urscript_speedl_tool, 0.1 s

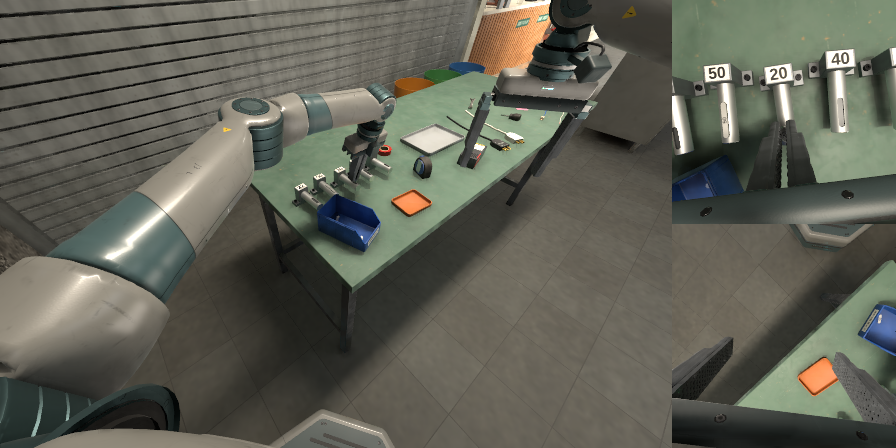R 337 290 451, 0 100 0, -97 0 25, 128. L 58 491 697, -17 97 19, 77 1 64, 7. Camera 566, 0 72 70, 100 0 0

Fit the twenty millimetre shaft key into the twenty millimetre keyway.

speedl(in_tool([0.000, 0.000, 0.000, 0.00, 0.00, 0.00]), a=5) # right
rq_move(0) # right
speedl(in_tool([-0.008, -0.003, 0.023, 0.00, 0.00, 0.00]), a=5) # left
rq_move(255) # left
